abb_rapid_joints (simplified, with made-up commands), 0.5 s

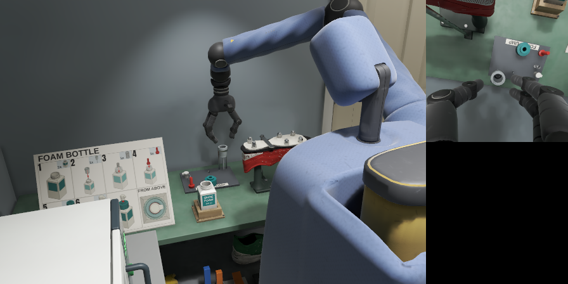R joints 125 9 -127 84 -63 37 72, 857 -2 171, 0 0 -100, 0 100 0, 54, tips 0 -39 177, 15 37 178, -15 38 178. Torso joints 536. Base. Camera -470 489 780, 86 -29 -41, -34 -94 -5
MoveAbsJ [125.0,9.4,-127.2,84.0,-63.5,37.1,72.0], v10, fine, tool0;
g_MoveTo 54.0;
Set_thumb [0.0,-39.0,176.5];
Set_index [15.2,37.4,178.4];
Set_middle [-15.2,37.6,178.4];
Set_torso [535.5];
Set_base [0.0,0.0,0.0];

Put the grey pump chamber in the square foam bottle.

MoveAbsJ [124.6,9.5,-127.2,84.2,-63.3,36.4,72.2], v20, fine, tool0;
Set_thumb [0.0,-39.1,176.5];
Set_index [15.2,37.5,178.4];
Set_middle [-15.2,37.8,178.4];
